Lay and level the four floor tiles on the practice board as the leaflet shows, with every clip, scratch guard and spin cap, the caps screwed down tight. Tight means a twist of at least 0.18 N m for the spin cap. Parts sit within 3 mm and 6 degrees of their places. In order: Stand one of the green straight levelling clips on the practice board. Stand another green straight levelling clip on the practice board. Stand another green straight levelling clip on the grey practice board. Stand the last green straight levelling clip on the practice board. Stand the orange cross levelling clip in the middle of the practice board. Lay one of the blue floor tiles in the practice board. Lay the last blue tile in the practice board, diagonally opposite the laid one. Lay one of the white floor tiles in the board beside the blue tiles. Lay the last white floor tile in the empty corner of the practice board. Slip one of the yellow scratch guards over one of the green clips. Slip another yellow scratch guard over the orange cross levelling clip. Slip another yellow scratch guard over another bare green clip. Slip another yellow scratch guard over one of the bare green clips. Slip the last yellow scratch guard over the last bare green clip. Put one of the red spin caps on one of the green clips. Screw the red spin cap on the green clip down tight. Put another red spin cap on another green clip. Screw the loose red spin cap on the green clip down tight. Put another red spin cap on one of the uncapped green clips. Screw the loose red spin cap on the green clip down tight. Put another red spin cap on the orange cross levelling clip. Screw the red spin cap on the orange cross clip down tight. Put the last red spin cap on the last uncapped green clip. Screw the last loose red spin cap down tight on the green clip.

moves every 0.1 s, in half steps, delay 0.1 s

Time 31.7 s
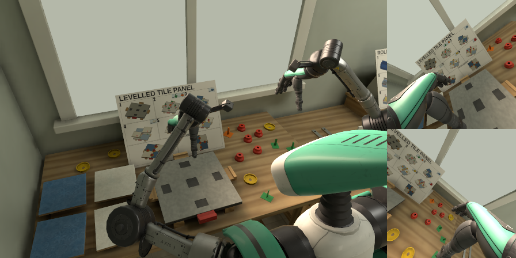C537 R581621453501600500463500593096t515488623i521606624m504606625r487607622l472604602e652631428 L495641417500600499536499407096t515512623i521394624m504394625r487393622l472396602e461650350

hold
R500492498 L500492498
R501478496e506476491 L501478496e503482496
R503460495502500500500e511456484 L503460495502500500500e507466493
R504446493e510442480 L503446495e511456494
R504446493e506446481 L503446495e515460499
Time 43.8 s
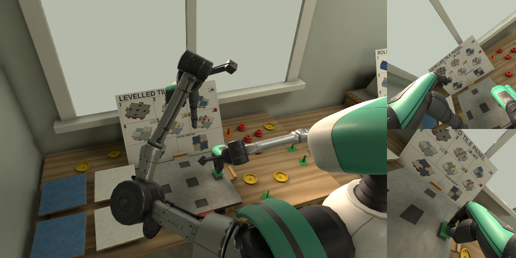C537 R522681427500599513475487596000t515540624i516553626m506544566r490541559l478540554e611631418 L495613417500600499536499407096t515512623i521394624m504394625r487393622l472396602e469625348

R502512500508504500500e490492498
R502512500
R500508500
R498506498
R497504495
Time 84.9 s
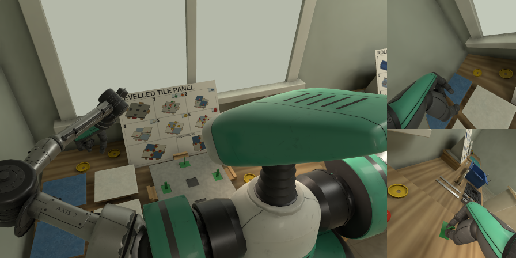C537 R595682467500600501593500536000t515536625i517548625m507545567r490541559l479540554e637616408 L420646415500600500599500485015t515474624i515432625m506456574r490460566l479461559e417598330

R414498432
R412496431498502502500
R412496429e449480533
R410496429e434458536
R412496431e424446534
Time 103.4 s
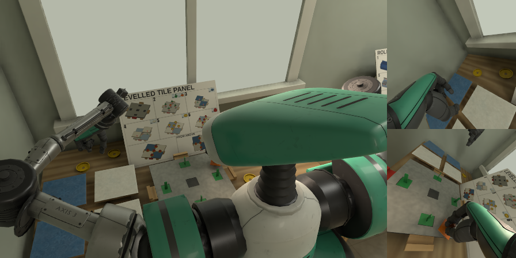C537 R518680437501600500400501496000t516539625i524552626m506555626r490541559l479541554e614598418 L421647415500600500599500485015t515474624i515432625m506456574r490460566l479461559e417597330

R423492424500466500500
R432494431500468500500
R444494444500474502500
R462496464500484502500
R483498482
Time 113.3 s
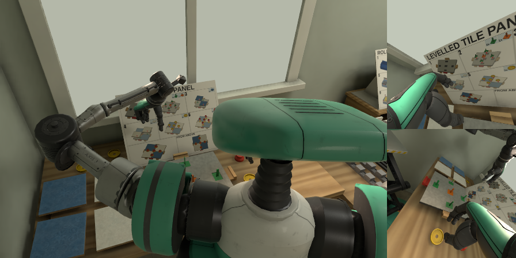C537 R561668430496600497400496494026t515526624i524568625m506568625r490540566l478539560e640607372 L456652453509599492571488431071t515494624i523408626m506408625r490460566l479461559e414610372

R606476531503500496500 L398528461484516487500t500489500i500510500m500512500
R602476529503500495500 L397530463484516487500t500497500i500511500m500511500
R587480525 L397530463482516488500t500498500i500509500m500505500
R566484519501500496500 L396530461482516488500t500498500i500505500m500504500e493540454
R536492511501500496500 L398530461482516488500t500499500i500501500
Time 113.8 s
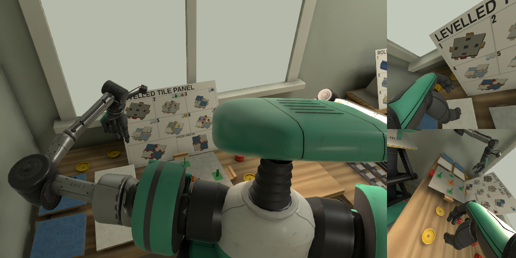C537 R587662438499600499400499494026t515526624i524568625m506568625r490540566l478539560e645608367 L430659443519595475558469425044t515483624i523424626m506424625r490460566l479461559e409623355

L399532464484516489500t500495499i500502499m500504499r500500498l500499498
L397532463482516490500t500499500m500501500r500500501l500499500
L398530461482516490500i500501500r500500501l500500501
R500500500 L400528462481516492500r500500501
L402530462481516492500m500499500
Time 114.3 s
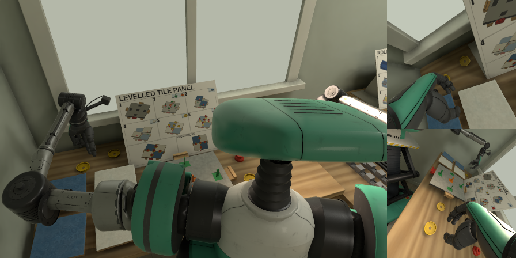C537 R590661439500600500400500494026t515526624i524568625m506568625r490540566l478539560e645607367 L403667432524587458542451424039t515480624i523426625m506426625r490460566l479461559e408625351

L401530464481518492500
L405530465483516495500
L418524469485514495500
L437518477488512498500
L466510487
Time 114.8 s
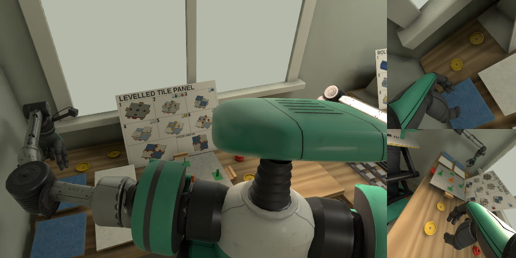C537 R589661439500600500400500494026t515526624i524568625m506568625r490540566l478539560e645607367 L379674422524578441528437428040t515480624i523426626m506425625r490460566l479461560e409621358

L489502496498502502500
hold
L500498500
L500504500
L504524509500502500500
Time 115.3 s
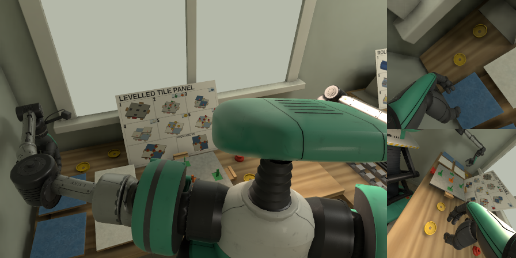C537 R590661439500600500400500494026t515526624i524568625m506568625r490540566l478539560e645607367 L376675421522577440527436428040t515480624i523426626m506425625r490460566l479461560e410620359

L511544516500506500500
L514554521500506500500
L512554521500506500500
L508548512
L504538503
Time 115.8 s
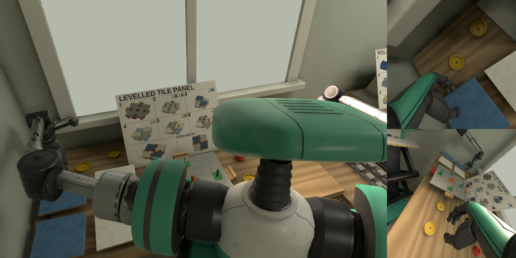C537 R590662439500600500400500494026t515526624i524568625m506568625r490540566l478539560e645607367 L379687426519576438523435428040t515480624i523426626m506425625r490460566l479461560e411619365

L503524495
L502510488
L503502486
L502498488
hold
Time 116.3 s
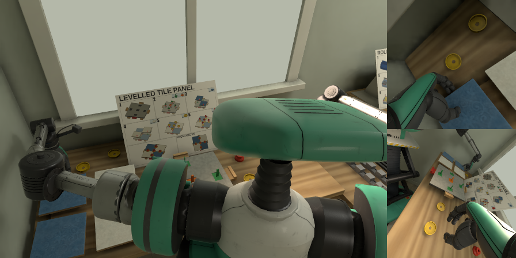C537 R590661439500600500400500494026t515526624i524568625m506568625r490540566l478539560e645607367 L380691424519576438523435427040t515480624i523426626m506425625r490460566l479461560e410620362

hold
L500500500
hold
Lt500497500i500503500m500503500
Lt500495500i500505500m500505500
Lt500495500i500505500m500505500
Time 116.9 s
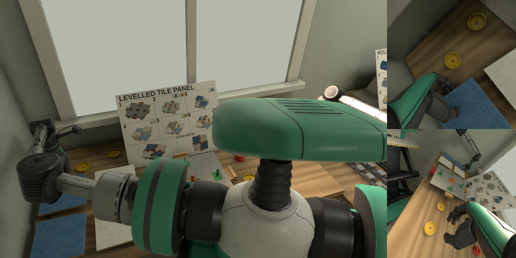C537 R590661439500600500400500494026t515526624i524568625m506568625r490540566l478539560e645607367 L380691423519576438523435427035t515478624i523428626m506428625r490460566l479461560e410620361

Lt500495500i500505500m500505500
Lt500496500i500506500m500505500
Lt500496500i500501500m500505500
Lt500496500m500501500
Lt500496500
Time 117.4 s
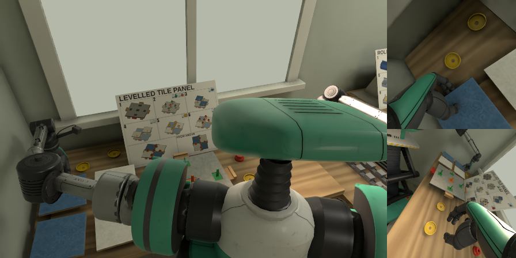C537 R589661439500600500400500494026t515526624i524568625m506568625r490540566l478539560e645607367 L380691423519576438523435427024t515471624i523431626m506433626r490460566l479461560e410620362

Lt500496500
Lt500496500
Lt500496500
Lt500496500
Lt500496500
Lt500495498i500505499m500504498
Lt501484493i499511497m499510496r500500497l500499498
Lt503473488i498516495m499515494l501500497
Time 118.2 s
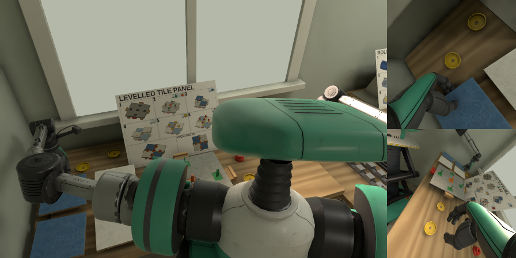C537 R590661439500600500400500494026t515526624i524568625m506568625r490540566l478539560e645607367 L380691423520576438523435427017t515464624i524432626m507433625r490460566l479461560e410620361

Lt503472487i498517495m499516494r500500497l501499497
Lr500500497l501499497
Lt504473487i499515495r500500497
Lr500500497l500500498
Lr500500497l500500498
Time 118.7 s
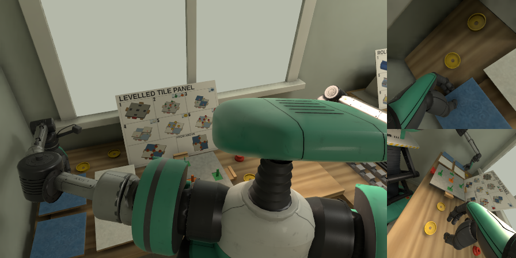C537 R590662439500600500400500494026t515526624i524568625m506568625r490540566l478539560e645607367 L380691423520576438523435428012t515463623i524435625m506436625r490460561l479460555e410620362

hold
Lr500499497l500499498
hold
L500500500
L500490498r499499499l500499498
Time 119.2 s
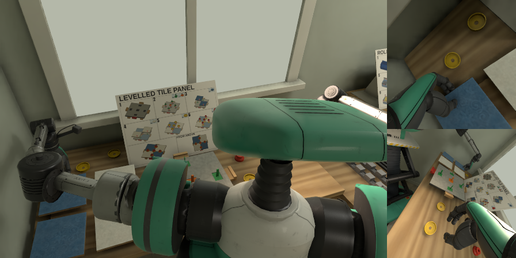C537 R590662439500600500400500494026t515526624i524568625m506568625r490540566l478539560e645607367 L380691423520576438524435428012t515462623i524435625m506436625r490459557l479459552e410620362

L501478496
L501466494
L502458490t504476489r500498499
L505452487t503477489i497514495m499514493
L506450481502500500500
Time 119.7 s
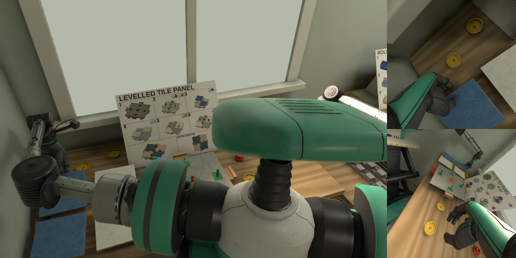C537 R590661439500600500400500494026t515526624i524568625m506568625r490540566l478539560e645607367 L381682421519576438523435427005t516458622i524438624m506438624r490457556l478458550e409621357

L507450475504500501500
L510450471508500502500
L511454467514500503500
L512458462517500505500
L513462458521500506500t504477489i499510497
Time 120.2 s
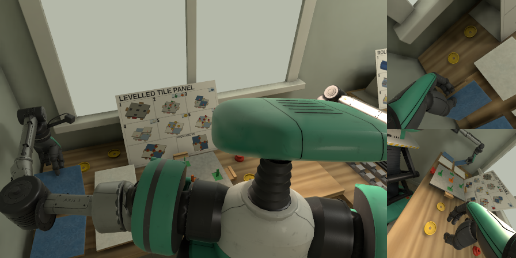C537 R589661439500600500400500494026t515526624i524568625m506568625r490540566l478539560e645607367 L383670414517583446525444421003t515458622i522440623m505440623r490457556l478458550e408627342

L515464456523500507500
L515470456523500507500
L514472462521500506500t503476488i499511496m500511495
L508472479
L503470495504500501500
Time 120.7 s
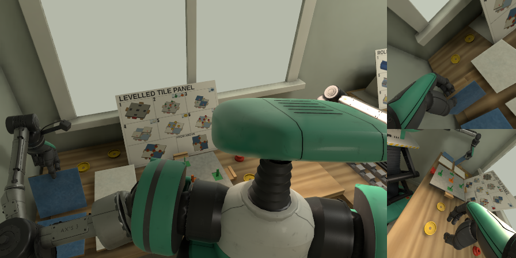C537 R589661438500600500400500494026t515526624i524568625m506568625r490540566l478539560e645607367 L386663404512592463528461412003t516459622i523440623m505441623r490457556l478458550e411634325

L499458504
L499444506
L498430508
L499424506
L499424506t502475488i499511497m501510496e489458524
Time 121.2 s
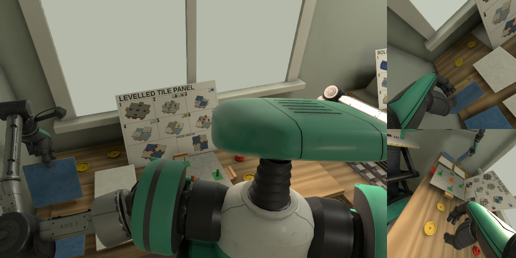C537 R589661439500600500400500494026t515526624i524568625m506568625r490540566l478539560e645607367 L385649406512592464528462412003t516459623i523440623m505441623r490457556l478458550e409630330

L499434506e491458516
L501460504e495474513
L502484502e498492508
Le500498502
hold
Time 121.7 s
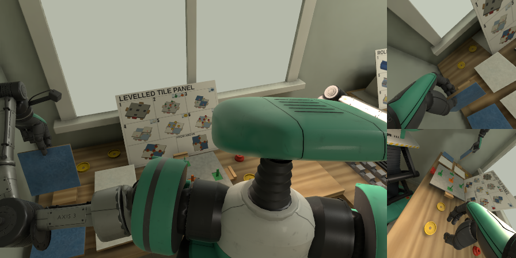C537 R589662439500600500400500494026t515526624i524568625m506568625r490540566l478539560e645607367 L385640407512592463528461412003t516459623i524441624m507440623r490457556l478458550e408624333

L504496503
L514496523498508500500
L529496551498516500500
L541496580500524502500
L552496596500528502500
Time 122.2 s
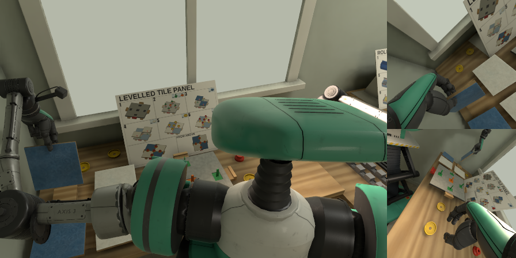C537 R589661438500600500400500494026t515526624i524568625m506568625r490540566l478539560e645607367 L390640416508592462519461410003t516459623i524441624m507440623r490457556l478458550e407621340

L564496596500532502500
L577496587500536502500
L593496567502538502500t502474487
L605496547502538502500
L613496525502538502500
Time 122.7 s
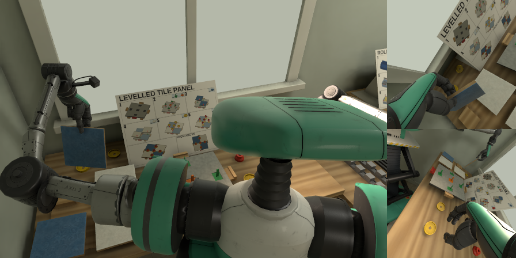C537 R589662439500600500400500494026t515526624i524568625m506568625r490540566l478539560e645607367 L410640437493592461490461409003t516459623i524441624m507440623r490457556l478458550e409616356

L617494507502538502500
L619496497500538502500
L619496495500536500500
L619496495500536500500
L619494495502536500500
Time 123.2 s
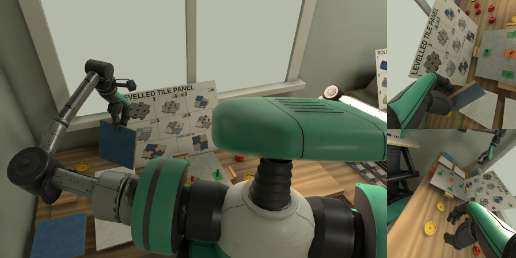C537 R589661439500600500400500494026t515526624i524568625m506568625r490540566l478539560e645607367 L441640438479592467460461417003t516459623i524441624m507440623r490457556l478458550e410615362

L619496495502536500500
L617496495500536500500
L616496489500536502500
Re502500500 L616496480500534500500e523484547
L613496467502530500500
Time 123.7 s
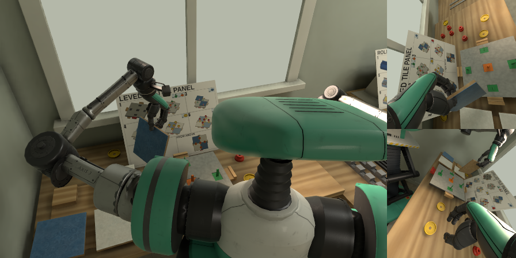C537 R589662439500600500400500494026t515526624i524568625m506568625r490540566l478539560e645607367 L471640436468592476436461434003t516459623i524441624m507440624r490457556l478458550e416612375

L609494456502528500500
L605494445500526500500
L600496436500522500500
L595498431500520500500
L593498431500520500500e533480539
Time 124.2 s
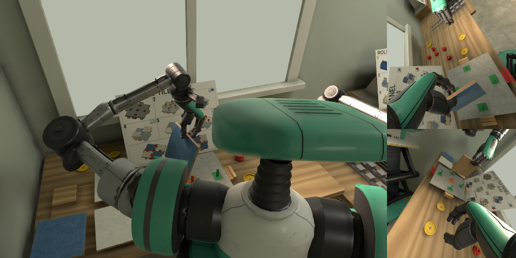C537 R590661439500600500400500494026t515526624i524568625m506568625r490540566l478539560e645607367 L498640422463592485423461450003t516459623i524441624m507440624r490457556l478458550e423609386

L594498429500520500500e542472543
L591498431500520500500
L580508436502516500500
L563516449502514498500
L535532468504508501500
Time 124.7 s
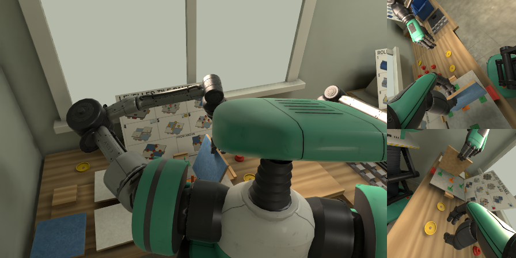C537 R590662439500600500400500494026t515526624i524568625m506568625r490540566l478539560e645607367 L520642406461592493416461462003t516459623i524441624m507440624r490457556l478458550e435603397

L511540484506502501500
L499526494504500501500
hold
L500498500t502474486m498510496
hold
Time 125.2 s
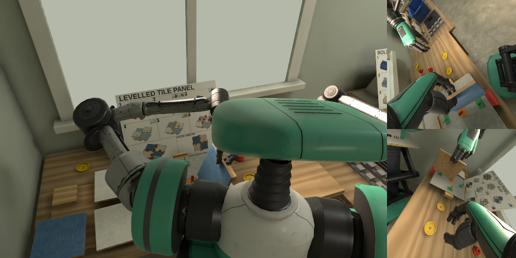C537 R589661439500600500400500494026t515526624i524568625m506568625r490540566l478539560e645607367 L521648404460592496416462462003t516459623i524441624m507440624r490457556l478458550e436605398

hold
hold
L494506499500504502500
L488516500499506504500
L486520499
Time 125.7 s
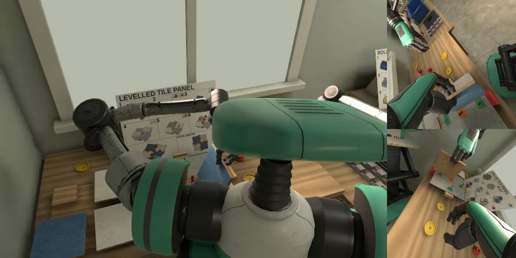C537 R590662439500600500400500494026t515526624i524568625m506568625r490540566l478539560e645607367 L520650404459591496415460465003t515459623i524440624m505440624r490457556l478458550e435606397

L490514498
L496506497
L499502496
L501498494
L502498492
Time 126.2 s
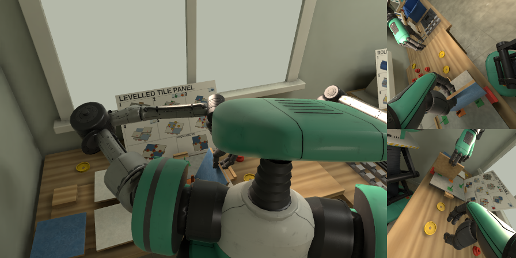C537 R590662439500600500400500494026t515526624i524568625m506568625r490540566l478539560e645607367 L518653403459591496415460465003t515459623i524440624m505440624r490457556l478458550e433607396

L502498492
L499498494498500500500
L496500499494500499500
L493500505492500498500
L490502508492500498500
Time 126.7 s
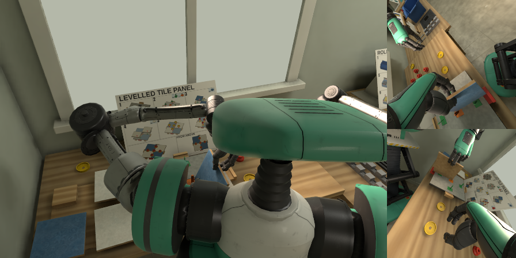C537 R590662439500600500400500494026t515526624i524568625m506568625r490540566l478539560e645607367 L518653402460591493415460466003t515459623i524440624m505440624r490457556l478458550e432608396

L490502508494500499500
L493502507494500499500
L495502505
L498502502498500500500
L500500500
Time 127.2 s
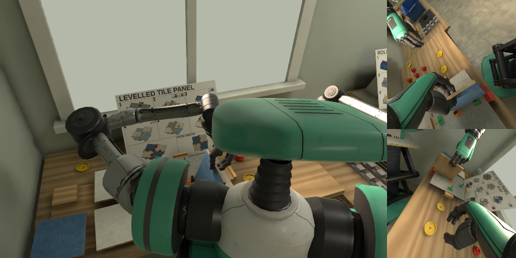C537 R590662439500600500400500494026t515526624i524568625m506568625r490540566l478539560e645607367 L516654404461592489414460468003t515459623i524440624m505440624r490457556l478458550e430610394

hold
hold
L508502502499500504500t502476488i498510496m500510496e508494510
L517508505497502505500t501479490i498509497m500508497e524492521
L527512507496500511500t501481491i498508497e538488532
L535516511493498515500t501482492i499507498m500507498
